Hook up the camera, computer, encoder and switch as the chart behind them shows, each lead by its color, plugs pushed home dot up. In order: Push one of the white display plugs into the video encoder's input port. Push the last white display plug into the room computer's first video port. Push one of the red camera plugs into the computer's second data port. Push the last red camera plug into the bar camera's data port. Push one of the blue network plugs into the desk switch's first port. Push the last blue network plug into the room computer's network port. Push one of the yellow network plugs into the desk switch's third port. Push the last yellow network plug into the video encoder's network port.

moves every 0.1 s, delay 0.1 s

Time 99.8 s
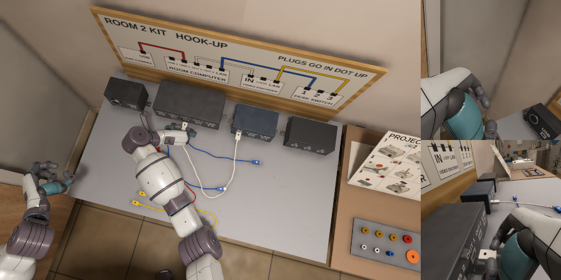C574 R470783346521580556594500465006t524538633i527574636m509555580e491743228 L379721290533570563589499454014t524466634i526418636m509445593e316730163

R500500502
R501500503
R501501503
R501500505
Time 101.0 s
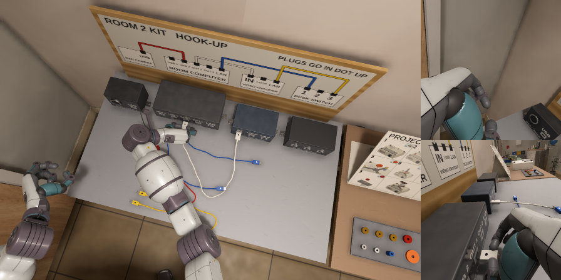C574 R470783347521581555593500464006t522539633i528574636m509556579e490741230 L379721290533570564589499454014t524466634i526418636m509445593e316730163

R500501498
R499501495
R498500493
R498499495
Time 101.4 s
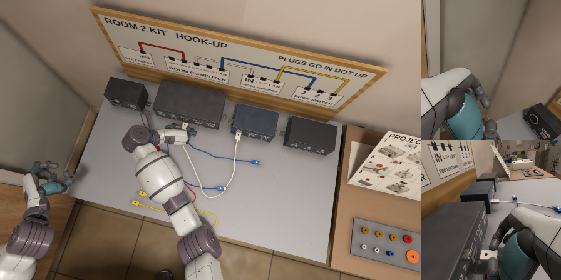C574 R470783346521581555594500465006t522539633i528573636m509556579e490742229 L379721290533570563589499454014t524466634i526418636m509445593e316730163

hold
Rt506525487
hold
hold
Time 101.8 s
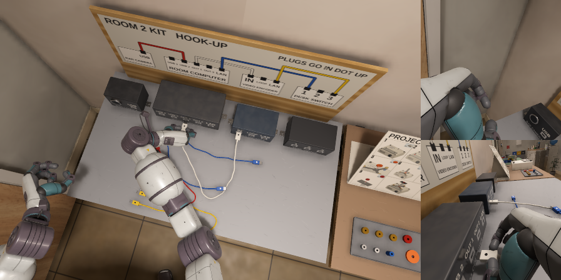C574 R469783345521581555594500465006t523538633i528573636m509556579e490743228 L379721290533570563589499454014t524466634i526418636m509445593e316730163

hold
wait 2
R499498500502501501500
R499497501503501501500
R500498502502501500500t507525487
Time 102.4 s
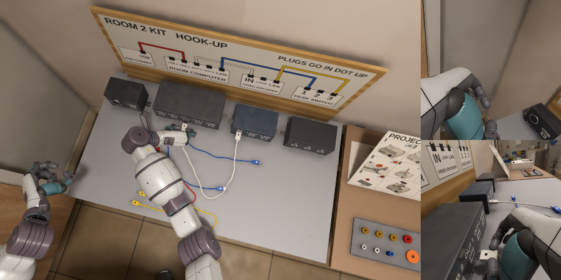C574 R469782345521580556593501464006t523538633i528573636m509556579e490743227 L379721290533570563589499454014t524466634i526418636m509445593e316730163

R501499504
hold
hold
hold
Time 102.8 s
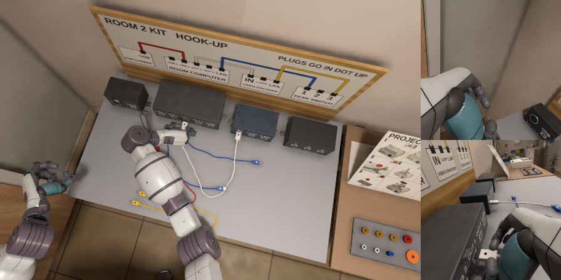C574 R469782347521579557593501463006t525538633i528573636m509556579e490742228 L379721290533570563589499454014t524466634i526418636m509445593e316730163

hold
hold
hold
hold
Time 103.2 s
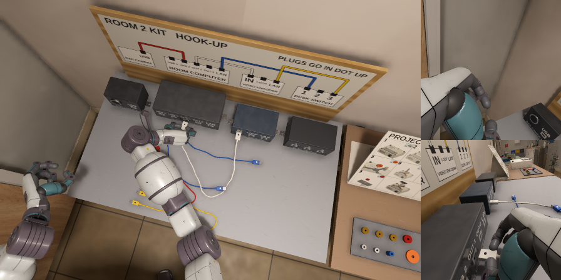C574 R469782347521579557593501463006t525538634i528573636m509556579e490742228 L379721290533570563589499454014t524466634i526418636m509445593e316730163

R499500499497500500500e504496507
R499500499493500501500e503493510
R500499499490500501500
R500500499490500501500e500491511
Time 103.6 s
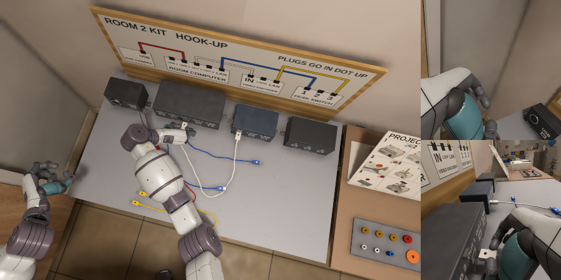C574 R469782346521583552593499464006t525538634i528573636m509556579e491741230 L379721290533570563589499454014t524466634i526418636m509445593e316730163

hold
R501499502
R501500501499500500500
hold
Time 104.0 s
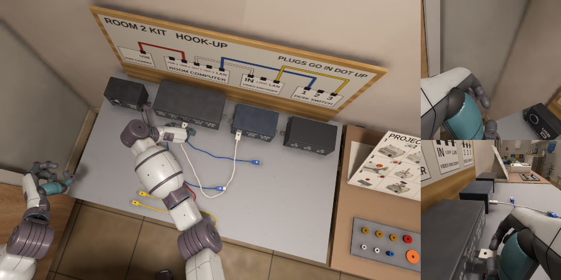C574 R469782346520587546593497464006t526538634i528573636m509556579e491738234 L379721290533570563589499454014t524466634i526418636m509445593e316730163

hold
hold
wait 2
R500500500503498500500
R499500498506496499500
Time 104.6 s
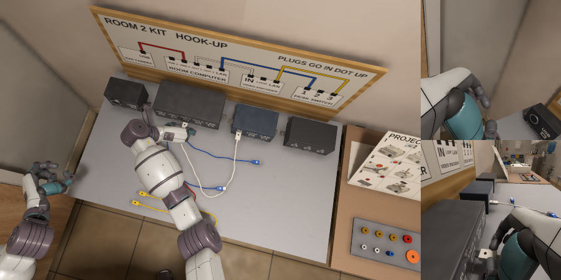C574 R469782346520586546593497464006t526538634i528573636m509556579e491738234 L379721290533570563589499454014t524466634i526418636m509445593e316730163

R500502497507495499500
R499501498507494499500
R500500500505496500500
R500500501
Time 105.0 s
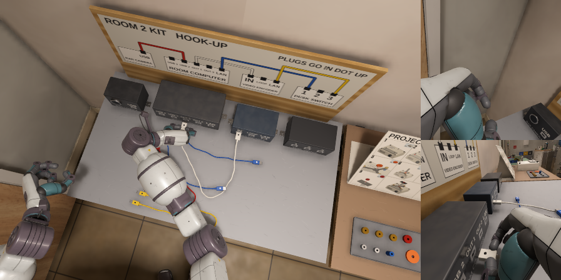C574 R469782346517581555596499471006t526538634i528573636m509556579e495743229 L379721290533570563589499454014t524466634i526418636m509445593e316730163

hold
R500501501
hold
hold
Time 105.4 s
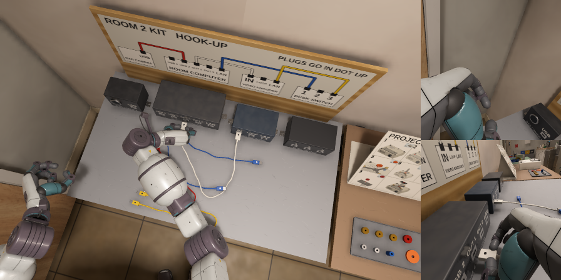C574 R469782346517581556596500471006t526538634i528573636m509556579e496743229 L379721290533570563589499454014t524466634i526418636m509445593e316730163

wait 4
R501499501500500499500
R502499502
R502500503
R501500504
